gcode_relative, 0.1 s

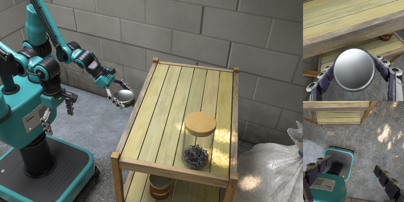R 443 -171 286, 0 0 -100, 0 -100 0, 116. L 565 134 234, 72 9 -68, 12 -99 0, 95. Camera 1157 -829 1123, -34 70 -62, 90 44 0

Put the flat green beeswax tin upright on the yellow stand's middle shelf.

T2 G91 G1 X12.2 Y-3.0 Z-19.6 A0.0 B0.0 C0.0 S84.0
